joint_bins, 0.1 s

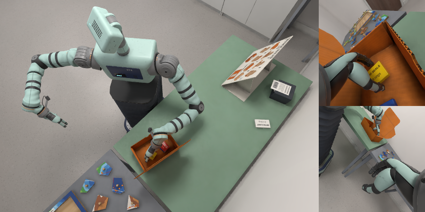R joints 3 81 4 111 130 -79 -27, 390 -370 125, 0 0 -100, 42 91 0, 33, tips 12 17 104, 18 62 105, 3 62 105. L joints 29 44 -28 113 62 -82 44, 484 183 20, -1 0 -100, -90 44 0, 64, tips 12 -2 104, 18 -76 105, 4 -81 105. Torso joints 231. Base. Camera 657 312 1143, -40 -10 -91, -15 99 -4

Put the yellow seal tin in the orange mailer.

128 128 128 128 128 128 128 104 128 128 128 128 128 128 128 128 128 136 134 131 135 142 116 138 255 128 131 128 128 126 128 128 127 128 128 128 128 128
